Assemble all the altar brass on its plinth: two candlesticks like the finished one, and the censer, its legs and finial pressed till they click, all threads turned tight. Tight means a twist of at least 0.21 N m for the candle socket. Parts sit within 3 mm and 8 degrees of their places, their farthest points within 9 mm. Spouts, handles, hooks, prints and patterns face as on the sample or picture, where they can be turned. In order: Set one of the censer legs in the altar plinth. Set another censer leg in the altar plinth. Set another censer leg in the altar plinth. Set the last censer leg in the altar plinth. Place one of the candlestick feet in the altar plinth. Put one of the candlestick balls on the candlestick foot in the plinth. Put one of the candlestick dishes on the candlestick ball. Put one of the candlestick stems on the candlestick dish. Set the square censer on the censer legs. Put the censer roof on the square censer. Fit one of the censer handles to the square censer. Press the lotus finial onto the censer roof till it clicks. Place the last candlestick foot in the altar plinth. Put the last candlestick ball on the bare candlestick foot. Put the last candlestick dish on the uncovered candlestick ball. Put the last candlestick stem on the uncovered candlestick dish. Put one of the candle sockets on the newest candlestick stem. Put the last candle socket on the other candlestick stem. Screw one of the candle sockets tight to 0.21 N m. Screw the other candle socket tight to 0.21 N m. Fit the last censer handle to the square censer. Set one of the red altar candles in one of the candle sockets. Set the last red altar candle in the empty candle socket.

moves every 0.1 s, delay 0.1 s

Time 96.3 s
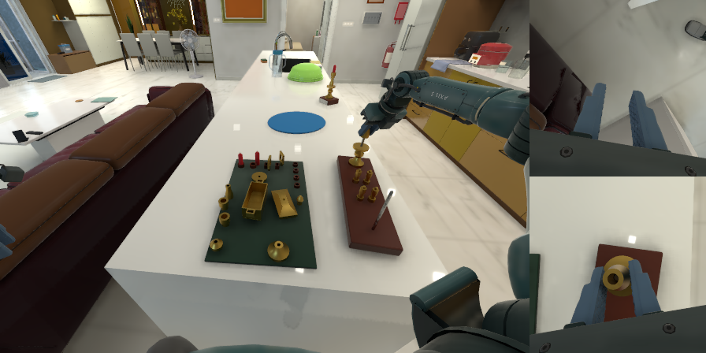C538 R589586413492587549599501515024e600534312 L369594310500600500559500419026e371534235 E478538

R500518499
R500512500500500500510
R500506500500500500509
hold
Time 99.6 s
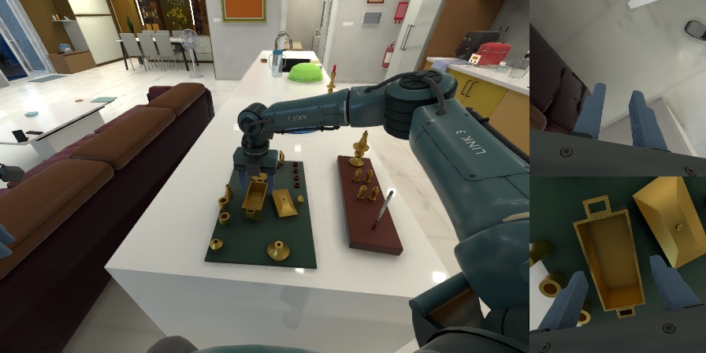C538 R495604362500600499598500481067e558529329 L370594310500600500559500419026e371533235 E478538

hold
hold
hold
R499505501
R499512501
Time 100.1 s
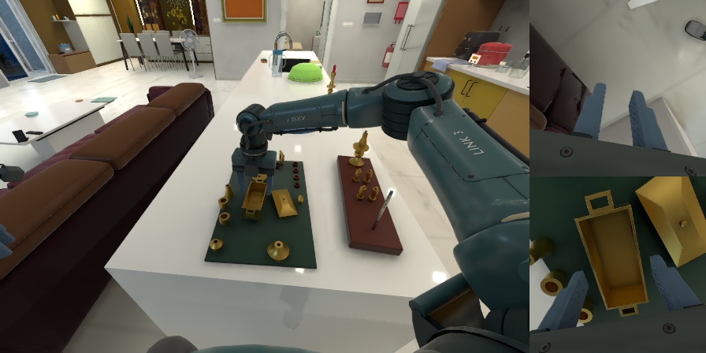C538 R495604362500600499598500481067e558530329 L369594310500600500559500419026e371533235 E478538

R499519500
R500521500
R500517500
R501511500
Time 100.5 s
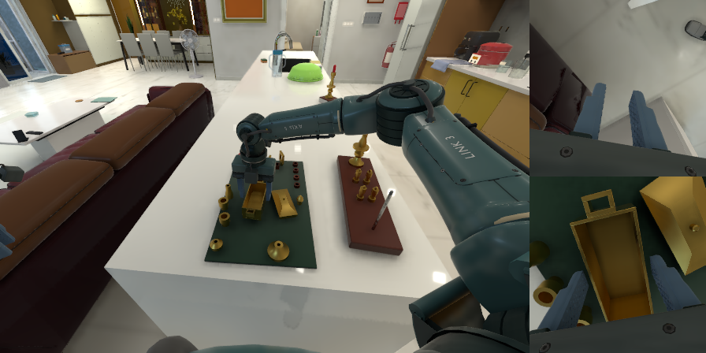C538 R494612362500600499598500481067e557534330 L369594310500600500559500419026e371533235 E478538

R500505500
hold
hold
R500500500500500500460
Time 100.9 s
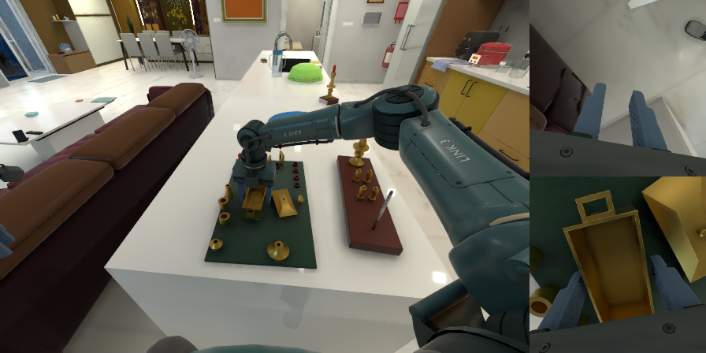C538 R495614362500600499598500481067e557534330 L369594310500600500559500419026e371533235 E478538

R500500500500500500460
R500500500500500500460
R500500500500500500460
R500498500500500500490
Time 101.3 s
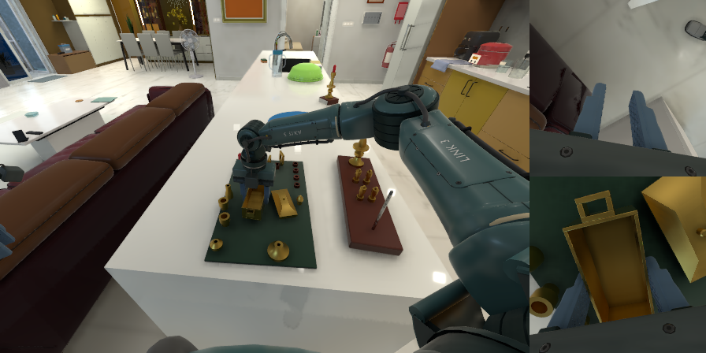C538 R495614362500600499598500481055e556534330 L369594310500600500559500419026e371533235 E478538

R500491500500500500490
R501481500500500500490
R506466502
R516455502
R530458505
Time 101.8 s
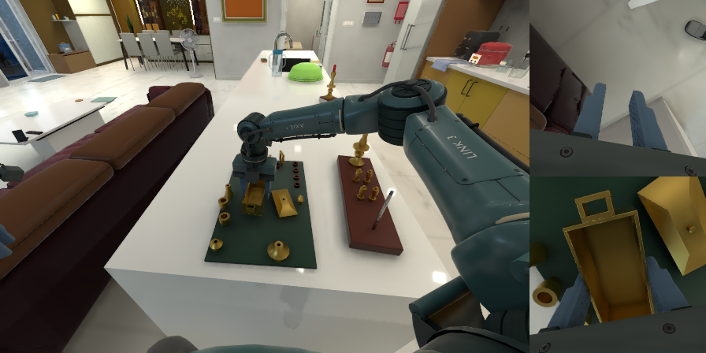C538 R498602363500600499598500481055e561529328 L370594310500600500559500419026e372533235 E478538

R542469506
R551482507
R553488507e540496487
R554492507e539498485
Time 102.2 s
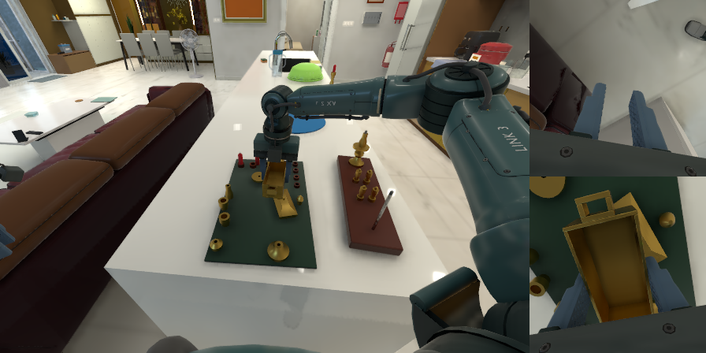C538 R515594365499600499598500481055e578525323 L369594310500600500559500419026e371533235 E478538

R553493508e536501484
R553494508500501500500e534503483
R554494508e532503482
R554493507
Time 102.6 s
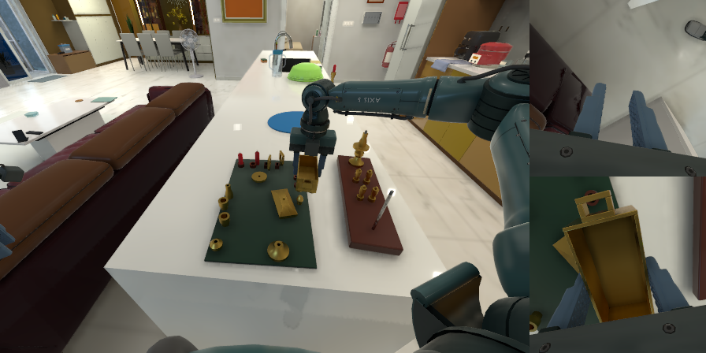C538 R537592368499600499598501481055e592526316 L369594310500600500559500419026e371533235 E478538

R554494507
R554493508
R554494508
R553495507
